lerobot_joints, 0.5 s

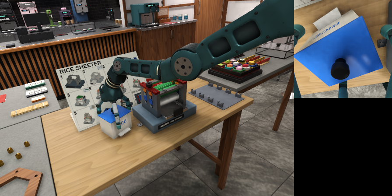R joints 7 48 39 19 -51 150, 682 -48 870, 0 0 -100, -96 -27 0, 137, tips 0 -78 152, 66 38 152, -66 38 153. Torso joints 715. Base. Camera 224 445 1311, 44 -75 -48, -88 -47 -7
{"j1.pos": 7.1, "j2.pos": 48.4, "j3.pos": 38.6, "j4.pos": 18.8, "j5.pos": -50.9, "j6.pos": 150.0, "grip.pos": 93, "thumb_x.pos": 0.0, "thumb_y.pos": -77.5, "thumb_z.pos": 152.4, "index_x.pos": 66.4, "index_y.pos": 38.4, "index_z.pos": 152.5, "middle_x.pos": -66.4, "middle_y.pos": 38.4, "middle_z.pos": 152.5, "t1.pos": 715.4, "forward.pos": 0.0, "left.pos": 0.0, "turn_left.pos": 0.0}

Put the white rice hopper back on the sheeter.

{"j1.pos": 7.0, "j2.pos": 48.4, "j3.pos": 38.5, "j4.pos": 18.7, "j5.pos": -50.7, "j6.pos": 150.1, "grip.pos": 73, "thumb_x.pos": 0.0, "thumb_y.pos": -63.3, "thumb_z.pos": 152.5, "index_x.pos": 52.1, "index_y.pos": 29.9, "index_z.pos": 152.5, "middle_x.pos": -52.1, "middle_y.pos": 29.9, "middle_z.pos": 152.6, "t1.pos": 715.4, "forward.pos": 0.0, "left.pos": 0.0, "turn_left.pos": 0.0}
